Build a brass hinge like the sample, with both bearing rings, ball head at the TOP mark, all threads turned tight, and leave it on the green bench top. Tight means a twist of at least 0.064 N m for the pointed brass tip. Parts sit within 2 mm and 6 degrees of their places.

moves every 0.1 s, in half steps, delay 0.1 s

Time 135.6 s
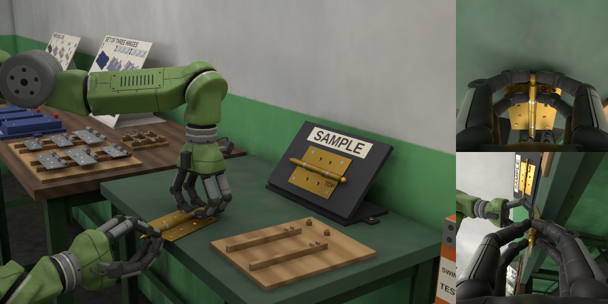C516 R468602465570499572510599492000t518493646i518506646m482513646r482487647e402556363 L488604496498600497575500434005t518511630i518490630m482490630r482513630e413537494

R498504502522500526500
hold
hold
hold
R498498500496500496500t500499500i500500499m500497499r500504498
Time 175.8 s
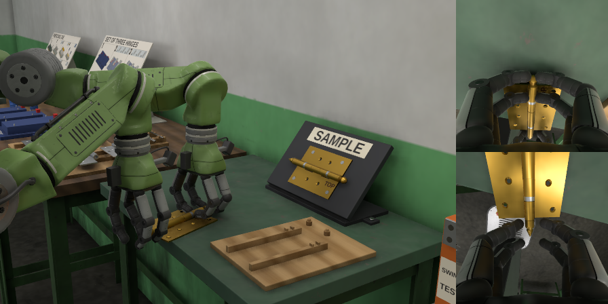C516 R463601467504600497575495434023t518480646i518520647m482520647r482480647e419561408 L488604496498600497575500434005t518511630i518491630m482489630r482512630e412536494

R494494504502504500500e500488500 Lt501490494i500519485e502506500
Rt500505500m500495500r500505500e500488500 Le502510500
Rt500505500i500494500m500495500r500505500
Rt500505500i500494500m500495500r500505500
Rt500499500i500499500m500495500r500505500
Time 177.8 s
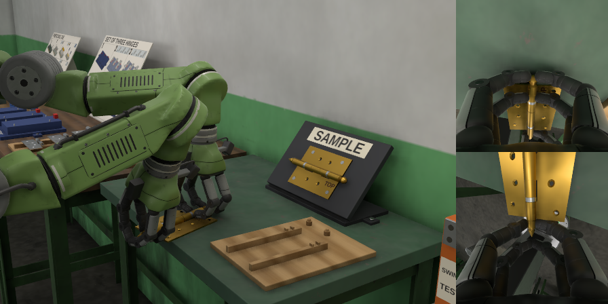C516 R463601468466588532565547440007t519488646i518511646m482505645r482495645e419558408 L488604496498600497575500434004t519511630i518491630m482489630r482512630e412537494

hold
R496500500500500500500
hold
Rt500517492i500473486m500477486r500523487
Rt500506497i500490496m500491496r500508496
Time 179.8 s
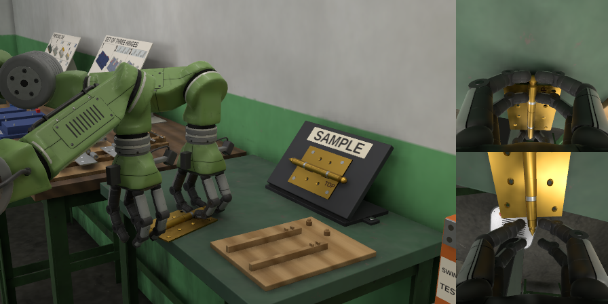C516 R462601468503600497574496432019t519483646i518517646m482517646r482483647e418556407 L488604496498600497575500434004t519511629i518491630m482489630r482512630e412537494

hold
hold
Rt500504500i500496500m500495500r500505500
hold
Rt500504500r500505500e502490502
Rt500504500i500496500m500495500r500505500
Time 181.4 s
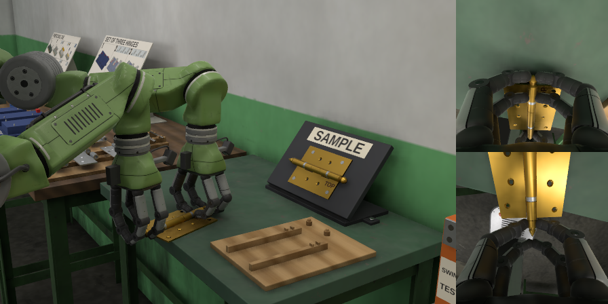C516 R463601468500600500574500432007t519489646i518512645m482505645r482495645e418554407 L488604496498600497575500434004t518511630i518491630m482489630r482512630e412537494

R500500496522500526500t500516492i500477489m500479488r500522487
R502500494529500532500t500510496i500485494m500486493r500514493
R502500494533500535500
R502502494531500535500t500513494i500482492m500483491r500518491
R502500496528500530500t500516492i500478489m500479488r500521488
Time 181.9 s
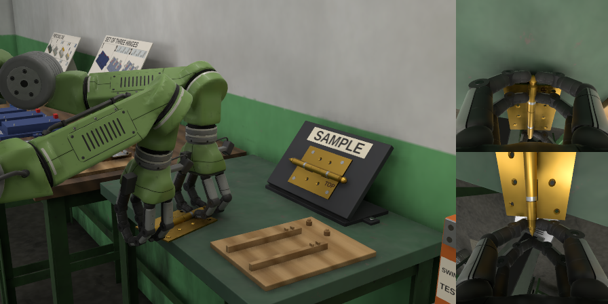C516 R463601468475594523569534437008t519488646i518513646m482505645r482495646e417554407 L488604496498600497575500434004t518511630i518491630m482489630r482512630e412537494

R500500496520500522500t500511495i500485494m500486493r500515493
R500500498511500511500
hold
hold
Rt500508496i500488495m500489495r500511494
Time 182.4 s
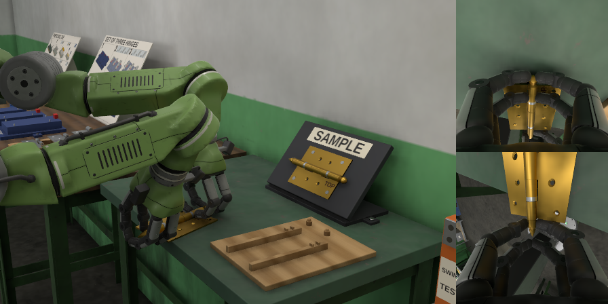C516 R463601467463586535564551442008t519489646i518513646m482505645r482495646e419553408 L488604496498600497575500434004t518511630i518491630m482489630r482512630e412537494

Rt500503499i500496499m500496499r500504499
R496500500498500500500t500499500i500501500m500501500r500499500
Rt500499500i500501500m500501500r500499500
Rt500498500i500502500m500502500r500498500
R498498500498500498500t500498500i500502500m500502500r500498500
R498498500493500489500t500495500i500505500m500506500r500494500
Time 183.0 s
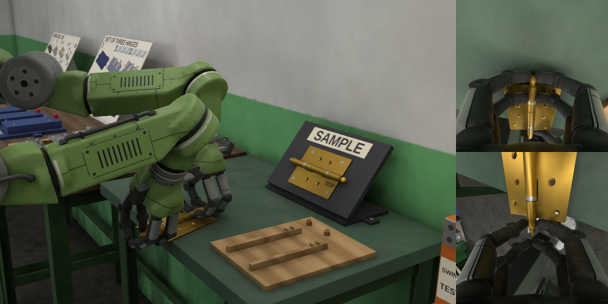C516 R463601467463586534564551442012t519486646i518515646m482507646r482492646e419553408 L488604496498600497575500434004t518511630i518491630m482489630r482512630e412537494

R496496502484500481500i500504500m500508500r500491500
R494496504476500474500t500498500i500501500m500508500
R492496505472500470500
R492498503471500466500
R494496504471500466500
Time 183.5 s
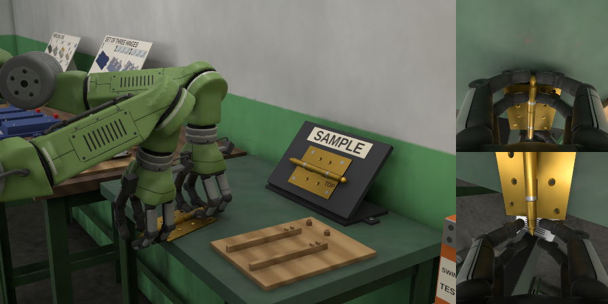C516 R463601468479596518571528435020t519482646i518518646m482516646r482484646e417553407 L488604496498600497575500434004t518511630i518491630m482489630r482512630e412537494

R494498504474500470500
R496498504478500476500
R496498504487500487500
R498498502
hold
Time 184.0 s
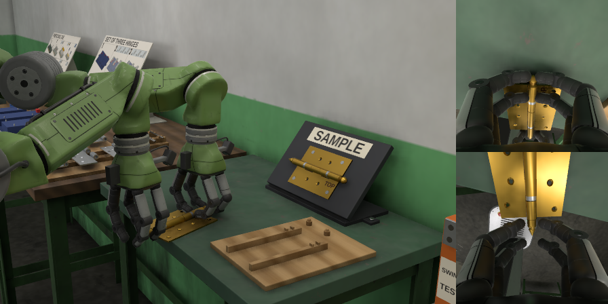C516 R462601468503600497574495433019t519482646i518518646m482517646r482483646e418553407 L488604496498600497575500434004t518511630i518491630m482489630r482512630e412537494

hold
Rt500502500i500498500m500498500r500502500
Rt500505500i500495500m500496500r500505500
R498498500
Rt500505500i500495500m500496500r500505500
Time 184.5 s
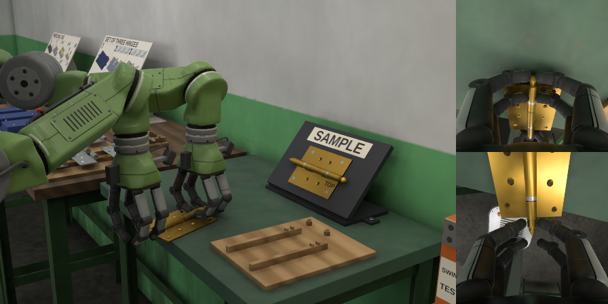C516 R462601468503600497574495433013t519485646i518515647m482515646r482486647e418553407 L488604496498600497575500434004t518511630i518491630m482489630r482512630e412537494

Rt499500500i500499500m500496500r500505500
Rm500496501r500505500 Lt501490495i500518486
Rt500499500m500496501r500505500
Rm500495500r500505500
Rm500494500r500504500
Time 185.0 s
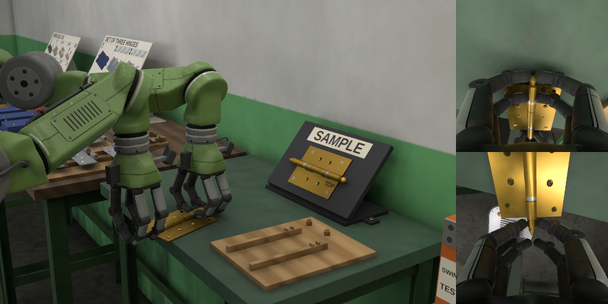C516 R463601468503600497574496433013t519486647i518514647m482509647r482493647e418553407 L488604496498600497575500434004t519511630i518491630m482489630r482512630e412537494

Rt500506498i500491497m500492497r500507497
Rt500515493i500478490m500480489r500519489
Rt500523488i500467481m500470479r500530479
Rt500523487i500466479m500469478r500531478
Rt500523488m500469479r500531479
Ri500467480
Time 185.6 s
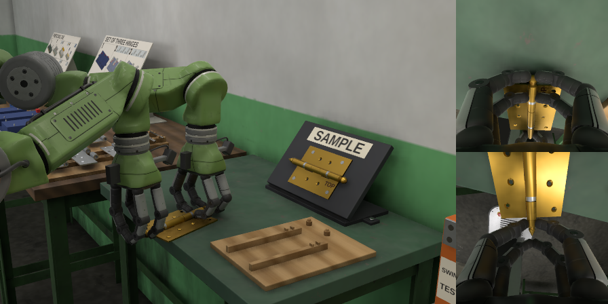C516 R463601468503600497574496433006t519489645i518511646m482505645r482496645e418553407 L488604496498600497575500434004t519511630i518491630m482489630r482512630e412537494

hold
hold
hold
R496500498502500502500
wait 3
R498500498502500502500
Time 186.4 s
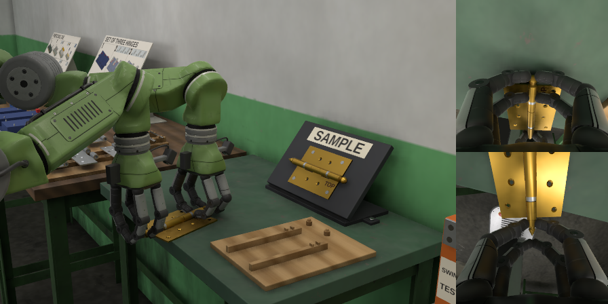C516 R462600468503600498574497433006t519489645i518511646m482505645r482496645e418553407 L488604496498600497575500434004t519511630i518491630m482489630r482512630e412537494

R498500498507500507500
R500502496513500515500
R500502494522500526500
R500502494529500534500
R502504494531500537500
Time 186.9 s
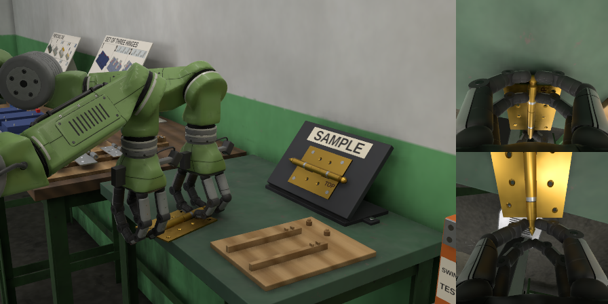C516 R463600468491599508573512433006t519489645i518511646m482505645r482496645e417552406 L488604496498600497575500434004t519511630i518491630m482489630r482512630e412537494

R502504494531500537500
R500504496528500530500
R500502496520500522500e509506507
R498502498511500513500i500469482
hold
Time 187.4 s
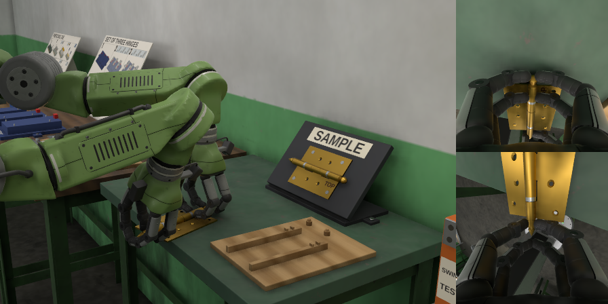C516 R463601467464587534564550441005t519488646i518510644m482505645r482496645e419552408 L488604496498600497575500433004t519511630i518491630m482489630r482512630e412538494

hold
Rt499518491i500477488m500476485r500524485
Rt500506497i500492497m500491496r500509496
Rt500499500i500501500m500501500r500499500
Rt500499500i500501500m500501500r500499500
Rt500499500i500501500m500501500r500499500
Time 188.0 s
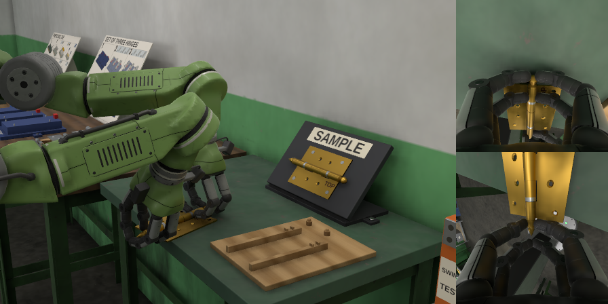C516 R463601467463586534563551442008t519487646i518511645m482506646r482495646e419552408 L488604496498600497575500433004t519511630i518491630m482489630r482512630e412538494

R496500500498500498500t500498500i500501500m500501500r500498500
R496500502491500489500t500496500i500504500m500505500r500494500
R496498502484500481500t500495500i500506501m500509500r500491500
R494496504476500474500t500497500i500508501r500491500
R494496504471500468500t499500500i500504501
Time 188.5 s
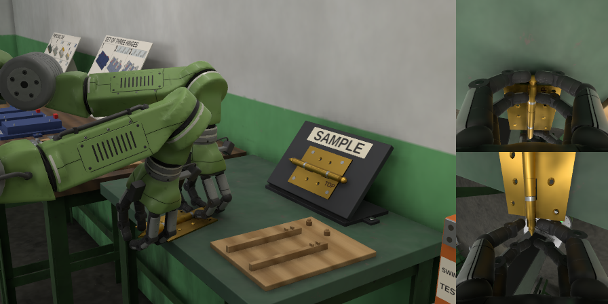C516 R463601467469591529567542439017t519482646i518516645m482512646r482489646e418553407 L488604496498600497575500433004t519511630i518491630m482489630r482512630e412538494

R494496505471500466500i500500501
R494496505471500468500
R494496504474500470500t500501500i500498500m500501500
R496498504480498476500r500500501
R496500502489500487500
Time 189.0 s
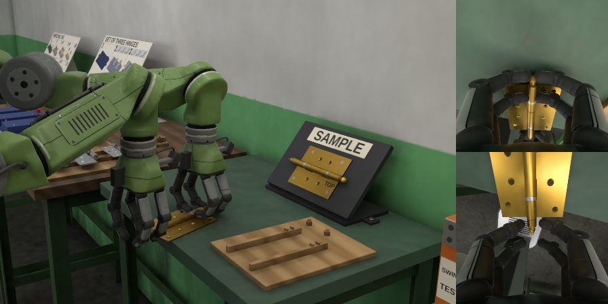C516 R463601468498600502574503432020t518482646i518518647m482517646r482483646e418552406 L488604496498600497575500434004t519511630i518491630m482489630r482512630e412538494

R496498500496500496500
hold
R498500500
Rt500502500i500498500m500498500r500504499
Rt500504500i500495500m500496500r500506499
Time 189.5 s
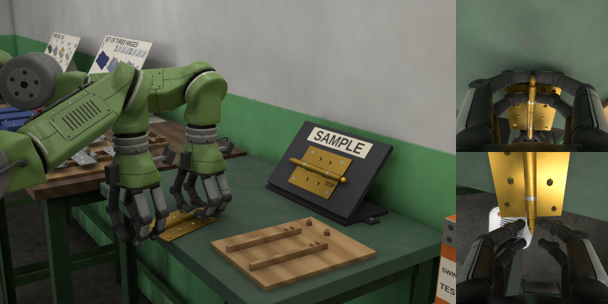C516 R462601468503600497574496433019t518483646i518518646m482518646r482483647e418552406 L488604496498600497575500434004t519511630i518491630m482489630r482512630e412538494

Rt500504500m500496500r500506500
Rt500504500i500495500m500496500r500504500
Rt500505500i500495500m500496500r500504500
Rt500499500i500500499m500496500r500505500
Ri500500499m500495500r500505500
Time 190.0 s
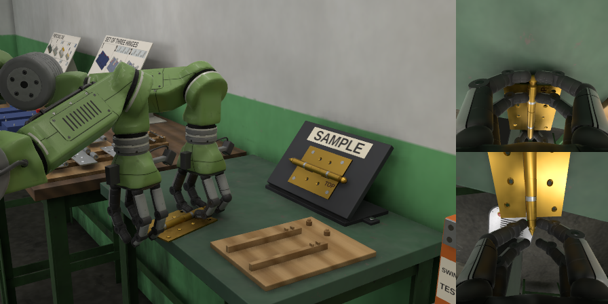C516 R462601468503600497574496433011t518487647i518514647m482512646r482490646e418552406 L488604496498600497575500434004t519511630i518491630m482489630r482512630e412538494

Rm500495500r500505500
Rm500495500
R498498500502500502500t500501500m500497500r500501500
Rt500510496i500487495m500488494r500513493
Rt500519491i500474487m500476485r500525484
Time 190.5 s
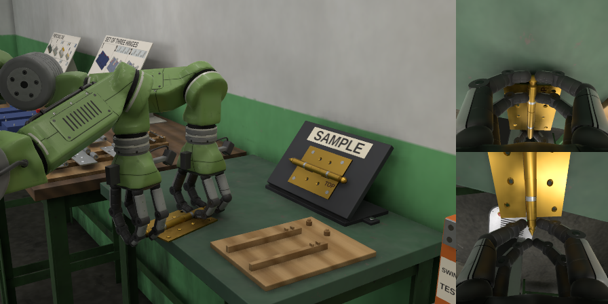C516 R462601468502600498574497433012t518486647i518514646m482507647r482494647e418552406 L488604496498600497575500434004t519511630i518491630m482489630r482512630e412538494

Rt500524487i500467480m500468478r500533477
R498498500507500507500t500522488i500468481
R498500498515500515500t500522488
R500500496522500526500e496504500
R502500494529500532500
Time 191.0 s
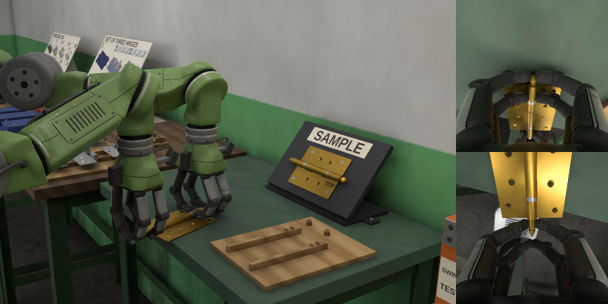C516 R462601468497600503574505433007t518489645i518512645m482505645r482496645e417552406 L488604496498600497575500434004t519511630i518491630m482489630r482512630e412538494

R502500494533500537500
R502502494531500535500
R502502496526500528500
R500500496520500522500
R498500498511500513500t500523487i500470484
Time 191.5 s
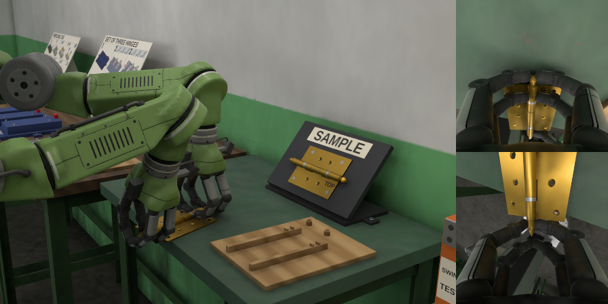C516 R463601468467590530566544440007t518488646i518511644m482505645r482496645e418552408 L488604496498600497575500434004t519511631i518491630m482489630r482512630e412538494

R496502500504500504500
R496500500
hold
Rt500517492i500477489m500476486r500525486
Rt500506498i500492497m500491496r500509496
R496502500498500500500t500499500i500501500m500501500r500499500 Lt499490494i501518487m501521483r501478486
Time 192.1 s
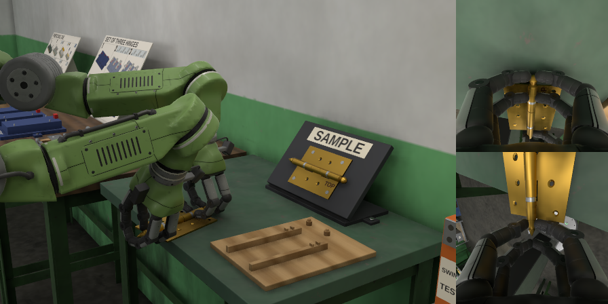C516 R463601467463586535563551442006t519489646i518511645m482506645r482496646e419552408 L488604496498600497575500433004t519511630i518491630m482489630r482512630e412538494

Rt500499500m500501500
Rt500499499i500501499m500501499r500499499
Rt500499499i500502499m500501499r500498499
R496500500498500498500t500497500i500503500m500503500r500497500
R496498502491500489500t500497500i500504500
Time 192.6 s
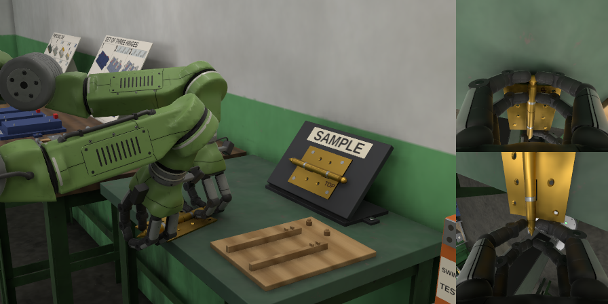C516 R463601467463586534563550441012t519485646i518514644m482508645r482493645e419552408 L488604496498600497575500434005t518511630i518491630m482489630r482512630e412538494

R496496504484500481500i500502500
R494496504476500474500i500501501m500506500r500493500e495508494 Le502496500
R494496504472500470500t500500501i500500502m500506501r500492501
R494496504471500466500i500500502m500506501
R494496505471500466500i500500501r500496501
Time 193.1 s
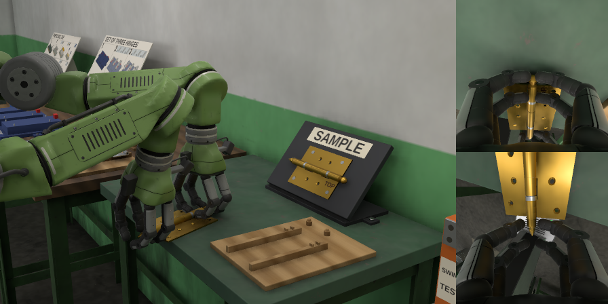C516 R463601468480596518571527435018t519483646i518517645m482514646r482487646e417553407 L488604496498600497575500434005t518511630i518491630m482489630r482512630e412537494

R494496504472500470500i500501500
R496496504478500476500
R496498502489500487500
hold
hold
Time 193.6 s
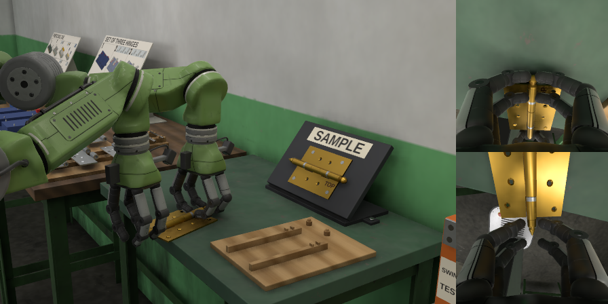C516 R462601468503600497573496432019t519483647i518517646m482517647r482483647e418552407 L488604496498600497575500434005t518511630i518491630m482489630r482512630e412537494

R498500500
hold
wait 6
R498492500t500498500i500501500m500502500r500498500
R498482500t500494500i500505500m500506500r500494500
R498466496506500500500
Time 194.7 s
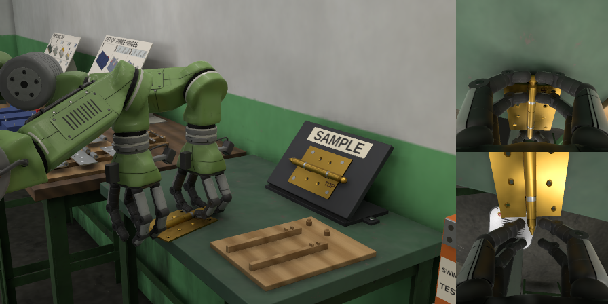C516 R462600468503600497574496432020t519482647i518518646m482518647r482482647e418552407 L488604496498600497575500434005t518511630i518491630m482489630r482512630e412537494

R503454490514500501500 Lt500489493r500479486
R522458472520500498500 L502496504
R538470451523502492500 L507496509
R547476442523502490500 L517498513
R549476442521502488500 L522498520
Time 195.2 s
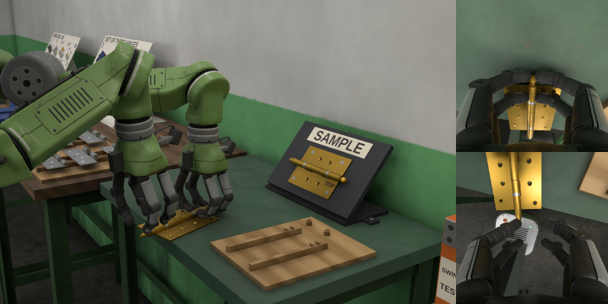C516 R468590461507599514573505432029t519477647i518522646m482523647r482477647e413551402 L489604497498600497575500434004t518511630i518491630m482489630r482512630e413537495

R547478444521502488500 L526496524
R544480447521502490500 L528496526
R498498500500500500500 L498498500
hold
R485502513
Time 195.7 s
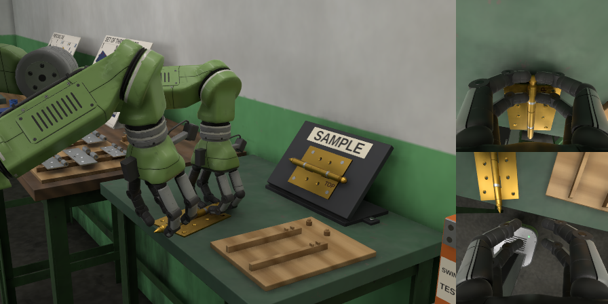C516 R476587453511596525573509432030t519477647i518523646m482523647r482477647e405552401 L494604500497600497575500434004t518511630i518491630m482489630r482512630e419535497

L496498500
hold
hold
L502498504
L507496509
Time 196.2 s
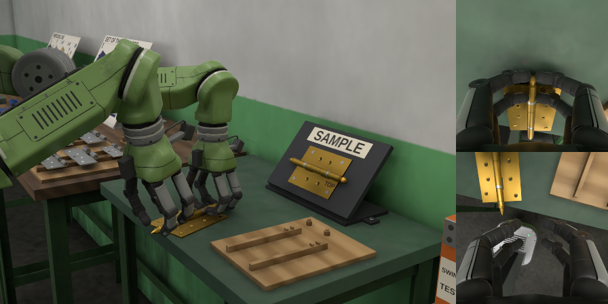C516 R476587453512596524573508432030t519477647i518523646m482523647r482477647e406552400 L493604500498600497575500434004t518511630i518491630m482489630r482512630e418535496

L515496515
L522498520
L528496524500500500500
L528496524
L524496522
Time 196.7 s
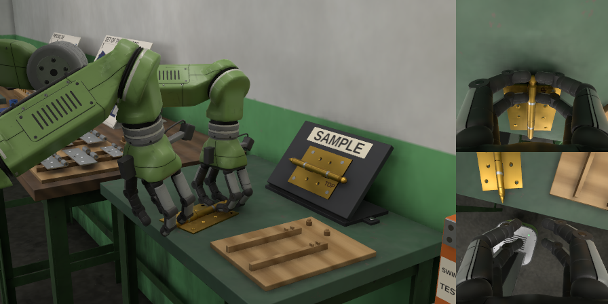C516 R475587453512596524573508432030t519477647i518523646m482523647r482477647e406552400 L499604505497600497575500434004t518511630i518491630m482489630r482512630e424533498

L517496515
L507496509
L502496504
hold
hold
